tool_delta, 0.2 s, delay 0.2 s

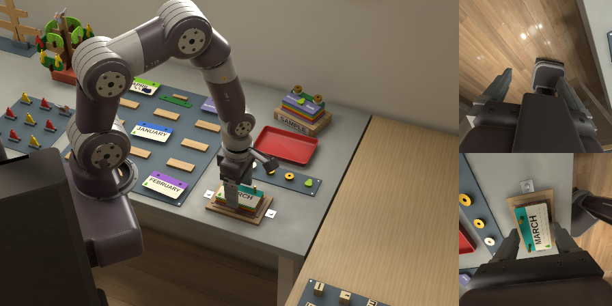R -10 1192 1136, 0 100 1, -41 1 -91, 68. L -814 1135 1230, 0 100 0, 94 0 35, 94. Base. Camera 1235, -2 69 73, 100 3 0

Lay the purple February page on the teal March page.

R480502471500500501500 L500500500 B500500500
